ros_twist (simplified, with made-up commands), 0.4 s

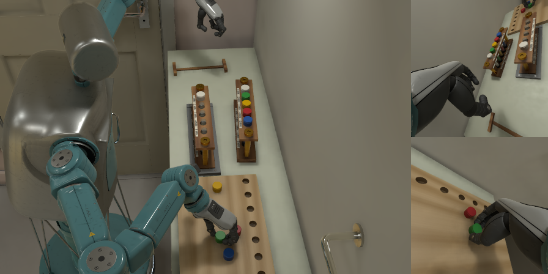R 464 -330 37, 0 0 -100, 88 -48 0, 23, tips 15 27 125, 22 65 126, 4 64 125. L 498 355 211, 0 0 -100, -76 65 0, 19, tips 17 -23 106, 17 -71 107, 6 -43 75. Base. Camera 367 -965 1066, 6 70 -72, 100 -8 0

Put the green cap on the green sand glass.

right_twist: {linear: {x: 0.001, y: 0.007, z: 0.019}, angular: {x: 0.00, y: 0.00, z: 0.00}}
right_gripper: {position: 0.006}
right_thumb: {thumb_x: 0.005, thumb_y: 0.031, thumb_z: -0.010}
right_index: {index_x: -0.002, index_y: -0.019, index_z: -0.008}
right_middle: {middle_x: 0.000, middle_y: -0.010, middle_z: -0.004}
left_twist: {linear: {x: 0.000, y: 0.000, z: 0.000}, angular: {x: 0.00, y: 0.00, z: 0.00}}
left_gripper: {position: 0.019}
left_thumb: {thumb_x: 0.000, thumb_y: 0.000, thumb_z: 0.000}
left_index: {index_x: 0.000, index_y: 0.000, index_z: 0.000}
left_middle: {middle_x: 0.000, middle_y: 0.000, middle_z: 0.000}
cmd_vel: {linear: {x: 0.000, y: 0.000}, angular: {z: 0.000}}
